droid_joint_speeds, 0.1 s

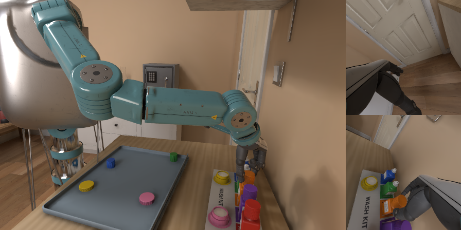R joints 23 56 -10 64 76 -55 -35, 486 -550 116, -1 -1 -100, 98 21 -1, 24, tips 15 19 124, 15 74 125, 6 43 74. L joints -25 52 -4 117 21 -44 35, 336 368 43, 0 0 -100, -100 0 0, 96, tips 15 12 123, 21 -106 124, 4 -106 125. Torso joints 382. Base. Camera 111 -915 419, 37 89 -28, 93 -38 2

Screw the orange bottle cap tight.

[0.94, -0.28, -0.22, -1.26, 0.32, -0.86, -1.95, 0.75, 0.000, 0.000, 0.000, 0.000, 0.000, 0.000, 0.000, 0.000, 0.000, 0.00, 0.00, 0.00, 0.00, 0.00, 0.00, 0.00, 0.00, 0.000, 0.000, 0.000, 0.000, 0.000, 0.000, 0.000, 0.000, 0.000, 0.000, 0.000, 0.000, 0.00]
